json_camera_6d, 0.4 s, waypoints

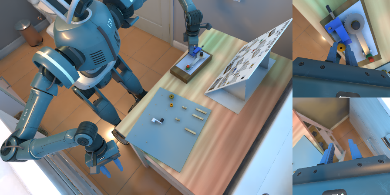R -119 274 713, 33 77 54, -89 45 -10, 41. L 250 -269 1072, 12 50 86, 1 86 -50, 22. Base. Camera 894, -12 -50 -86
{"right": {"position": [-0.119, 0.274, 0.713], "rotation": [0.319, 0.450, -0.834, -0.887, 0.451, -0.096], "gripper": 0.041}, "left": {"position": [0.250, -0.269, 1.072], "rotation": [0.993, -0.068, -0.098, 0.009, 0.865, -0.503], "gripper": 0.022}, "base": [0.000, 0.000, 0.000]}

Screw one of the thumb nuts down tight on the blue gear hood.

{"right": {"position": [-0.119, 0.274, 0.714], "rotation": [0.319, 0.450, -0.834, -0.887, 0.451, -0.096], "gripper": 0.041}, "left": {"position": [0.251, -0.270, 1.072], "rotation": [0.631, 0.633, -0.449, -0.768, 0.594, -0.241], "gripper": 0.000}, "base": [0.000, 0.000, 0.000]}
